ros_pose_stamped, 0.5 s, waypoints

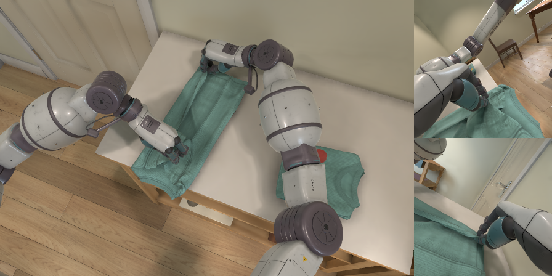R 928 93 822, 5 42 -91, 13 90 42, 0, tips 22 50 154, 32 66 155, 4 59 154. L 608 59 847, -2 -25 -97, 8 97 -25, 0, tips 21 -50 154, 30 -66 155, 6 -60 154. Base. Camera 361 -210 1743, 34 21 -92, 40 -91 -6
right_pose: {position: {x: 0.9277, y: 0.0926, z: 0.8216}, orientation: {x: 0.068, y: 0.974, z: 0.214, w: 0.011}}
right_gripper: {position: 0.0000}
right_thumb: {thumb_x: 0.0219, thumb_y: 0.0500, thumb_z: 0.1539}
right_index: {index_x: 0.0322, index_y: 0.0657, index_z: 0.1555}
right_middle: {middle_x: 0.0036, middle_y: 0.0593, middle_z: 0.1539}
left_pose: {position: {x: 0.6081, y: 0.0589, z: 0.8470}, orientation: {x: -0.041, y: -0.991, z: 0.125, w: 0.005}}
left_gripper: {position: 0.0000}
left_thumb: {thumb_x: 0.0213, thumb_y: -0.0496, thumb_z: 0.1538}
left_index: {index_x: 0.0300, index_y: -0.0659, index_z: 0.1553}
left_middle: {middle_x: 0.0056, middle_y: -0.0602, middle_z: 0.1541}
base: {forward: 0.0000, left: 0.0000, turn_left: 0.000}

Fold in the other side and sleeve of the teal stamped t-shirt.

right_pose: {position: {x: 0.9272, y: 0.0844, z: 0.8169}, orientation: {x: 0.067, y: 0.972, z: 0.225, w: 0.013}}
right_thumb: {thumb_x: 0.0254, thumb_y: 0.0856, thumb_z: 0.1375}
right_index: {index_x: 0.0280, index_y: 0.0410, index_z: 0.1438}
right_middle: {middle_x: 0.0065, middle_y: 0.0490, middle_z: 0.1482}
left_pose: {position: {x: 0.6072, y: 0.0476, z: 0.8374}, orientation: {x: -0.045, y: -0.999, z: -0.003, w: 0.000}}
left_thumb: {thumb_x: 0.0256, thumb_y: -0.0856, thumb_z: 0.1365}
left_index: {index_x: 0.0286, index_y: -0.0417, index_z: 0.1443}
left_middle: {middle_x: 0.0069, middle_y: -0.0496, middle_z: 0.1479}
